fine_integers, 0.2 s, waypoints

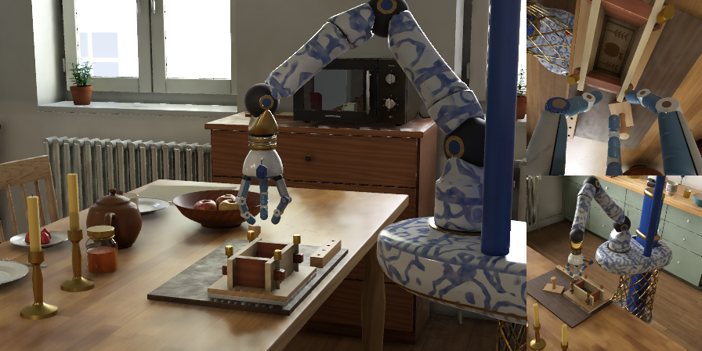R 454 179 150, 0 0 -100, 99 10 0, 40, tips 0 -28 146, 24 14 146, -24 14 146. Base. Camera -652 1617 586, 60 -78 -19, -79 -61 -1
45448,17876,15024,-21023,-23297,53,3984,0,-2827,14623,2436,1375,14609,-2395,1356,14605,0,0,0

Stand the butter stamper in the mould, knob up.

49284,14516,15024,-22450,-22014,-43,3921,0,-2764,14624,2449,1375,14605,-2426,1332,14605,54,-2,0
